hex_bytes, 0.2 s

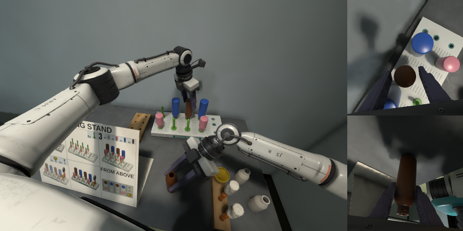R -10 472 155, -66 71 -27, 37 0 -93, 43. L 86 412 519, 22 97 14, 53 0 -85, 62. Base. Head 20 44. Camera 560, 0 70 72, 100 0 0

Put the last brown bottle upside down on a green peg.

73F7EF71B85477A7AFBE67F97FE6C57C582180E847800800800800800
